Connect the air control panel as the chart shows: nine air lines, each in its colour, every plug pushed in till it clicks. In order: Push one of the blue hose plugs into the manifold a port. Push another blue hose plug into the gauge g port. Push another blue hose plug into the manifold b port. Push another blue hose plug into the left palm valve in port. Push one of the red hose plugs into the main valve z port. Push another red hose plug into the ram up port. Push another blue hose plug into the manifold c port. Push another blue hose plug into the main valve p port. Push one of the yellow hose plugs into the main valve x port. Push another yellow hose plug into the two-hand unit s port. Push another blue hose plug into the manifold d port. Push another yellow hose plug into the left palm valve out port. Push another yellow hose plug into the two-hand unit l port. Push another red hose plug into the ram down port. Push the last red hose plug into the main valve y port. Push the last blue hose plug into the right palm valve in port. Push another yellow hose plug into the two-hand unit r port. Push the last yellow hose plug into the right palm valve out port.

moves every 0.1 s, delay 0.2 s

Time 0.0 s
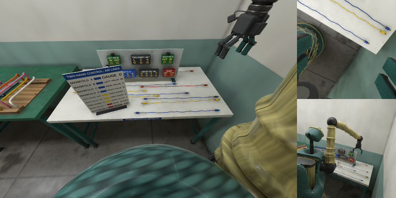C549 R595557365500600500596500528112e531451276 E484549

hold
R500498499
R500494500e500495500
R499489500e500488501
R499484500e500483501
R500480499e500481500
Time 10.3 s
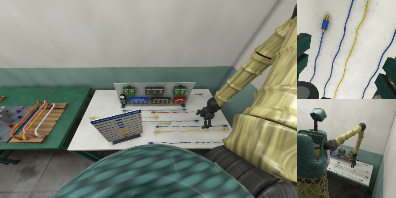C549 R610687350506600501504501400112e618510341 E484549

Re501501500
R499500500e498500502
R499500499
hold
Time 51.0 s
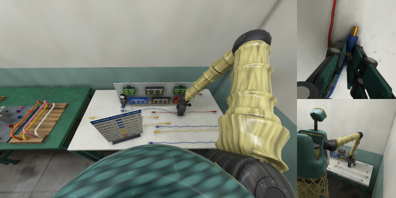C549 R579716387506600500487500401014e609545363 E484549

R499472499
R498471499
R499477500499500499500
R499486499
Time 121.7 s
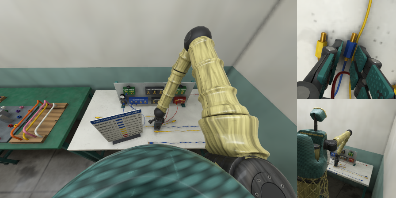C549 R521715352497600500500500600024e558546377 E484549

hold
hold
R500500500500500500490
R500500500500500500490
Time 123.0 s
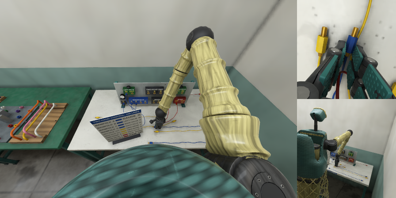C549 R520714352497600500500500600014e558545377 E484549

R478490499e477490497
R476491500e474490497
R477492501e476491497
R483494500
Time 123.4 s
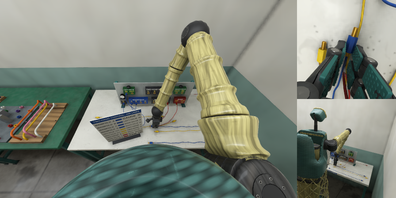C549 R512710352498600500500500600014e549540376 E484549

R488496499
hold
R498499500
hold
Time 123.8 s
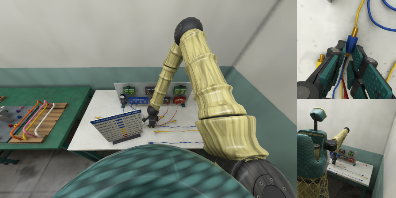C549 R506708352498600500500500600014e543538375 E484549

hold
R499490501
R498481502500501500500
R495479504500504500500e491476490
R492482506500508500500e492480491
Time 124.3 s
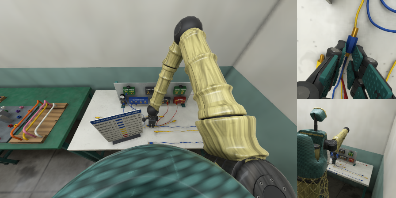C549 R506705352497600500500500600014e541533372 E484549

R491487508500512500500e495486494
R491490508500516501500
R491492508500518501500
R491492508500518501500
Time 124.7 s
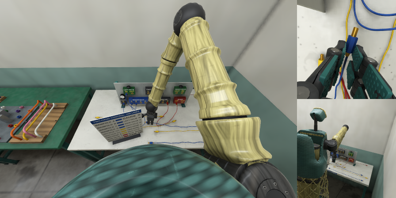C549 R503698355497600501515500599014e541526370 E484549

R490492509500518500500
R489493509500518500500e505498499
R489494509500518501500
R490494509500518501500
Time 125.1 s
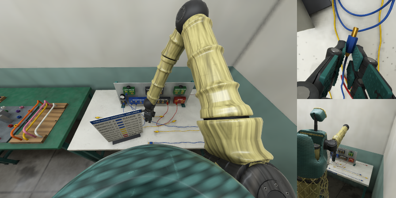C549 R498695359497600502542500591014e542524369 E484549

R490494510501517501500
R489495510501517500500
R489496509500518500500
R489496509500518501500
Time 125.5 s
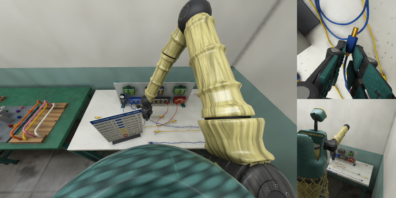C549 R494692363496600503565500576014e544524369 E484549

R490496510501518501500
R491496511501518500500
R490497511501518500500
R490497511501518500500
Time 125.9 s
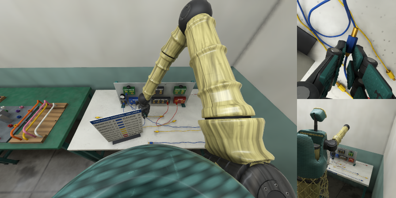C549 R489690367497600504584500555014e544525370 E484549

R491498512500518501500
R492500512500518501500
R493502512501517500500
R493503512501516500500
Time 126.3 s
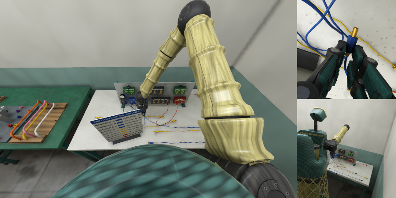C549 R485689373498600506596500529014e544526370 E484549

R495503511501514500500
R498505510501511500500
R499506509500506500500
R499506508500503500500
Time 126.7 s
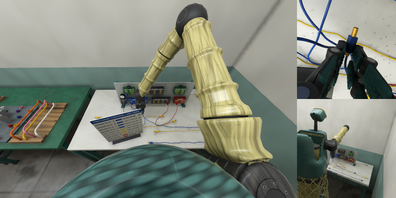C549 R483691378500600507600500506014e542529371 E484549

R500503505
R500501501
hold
hold
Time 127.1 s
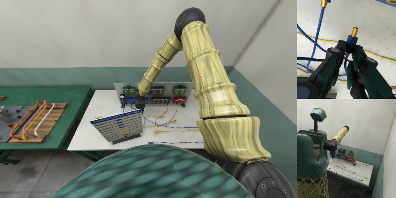C549 R483693381500600507600500502014e542531372 E484549

R498499506498500500500
R497498512496500500500
R496498515496500500500
R497497515496500500500
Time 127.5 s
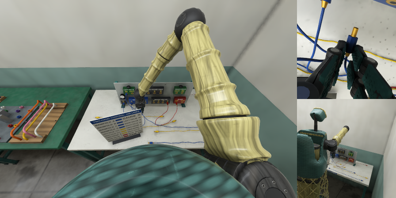C549 R482693383500600505600500502014e545533373 E484549

R497498514
R498499513499500501500
R499499510
R500499508
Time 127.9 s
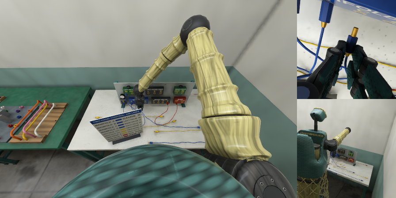C549 R481692389500600500600500502014e551538375 E484549

R500500505
R499500504
R499500504
R500500504
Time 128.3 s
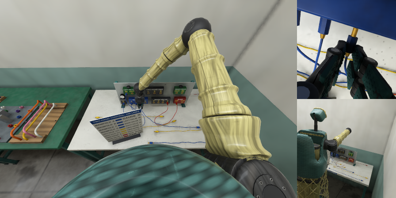C549 R481692392499600500600501502014e552539375 E484549

R500500504
R500499504
hold
R500500503
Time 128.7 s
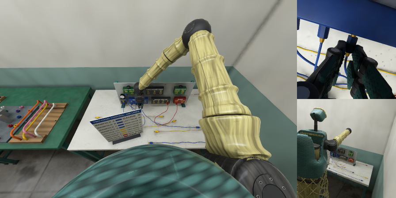C549 R481692394500600500600500502014e553540376 E484549

hold
hold
R499500505
R499500507
R499500507
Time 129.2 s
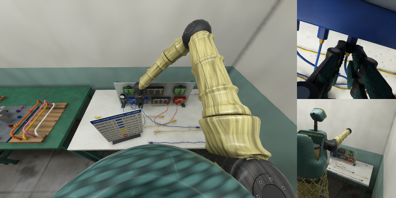C549 R481692395500600500600500502014e553540376 E484549

R500500509
R500500511
R499500512
R499500510
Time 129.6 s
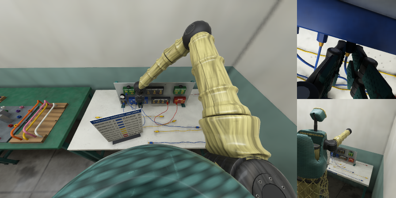C549 R481692396500600499600500502014e554541377 E484549

R500500508502500500500
R500500505e494495499
R500500502
R500500499
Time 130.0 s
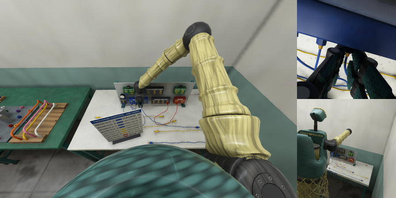C549 R481692397500600499600500502014e554542377 E484549

R500499498
hold
hold
R500499498500500500516
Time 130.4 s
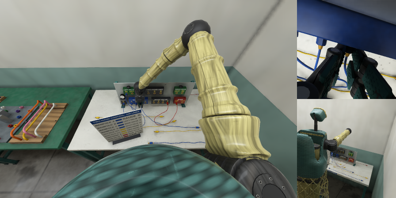C549 R481692396500600500600500502014e553540375 E484549

hold
hold
hold
R500496497
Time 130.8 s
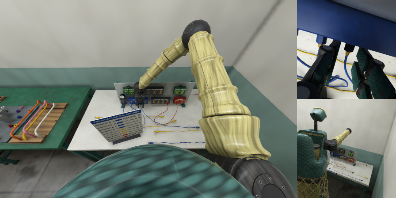C549 R481692396500600500600500502030e553540376 E484549

R500488493
R503483487500502500500
R509484481500506500500
R513489478500510500500
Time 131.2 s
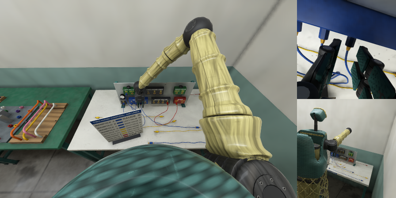C549 R481688393500600500600500501030e554536374 E484549

R516494477500514499500e495478491
R517498478501517499500e490478491
R517500478501518499500e492482493
R519501478500518500500e492485493
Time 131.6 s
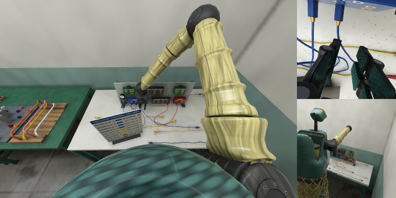C549 R488684383500600501598500480030e553526370 E484549

R521502479500517500500e490485493
R522503481500517499500e491487494
R523503483501518499500e492489494
R524504484501518499500e494491495
